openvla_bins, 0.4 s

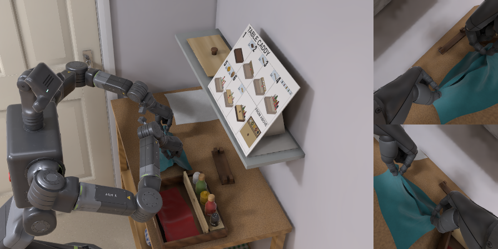R -66 132 2011, -5 74 67, 87 -31 40, 0, tips 16 39 123, 17 53 123, 7 45 63, -10 43 56, -22 42 51. L -97 24 2140, 0 80 60, -100 4 -4, 0, tips 15 -39 125, 16 -53 126, 6 -45 63, -10 -43 56, -22 -42 51. Base. Camera 1468, 2 -77 -64

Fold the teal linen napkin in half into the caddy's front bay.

128 109 106 130 129 131 2 128 128 128 128 128 128 128 128 128 128 128 128 128 128 128 122 110 105 125 126 128 0 128 128 128 128 128 128 128 128 128 128 128 128 128 128 128 128 128 128
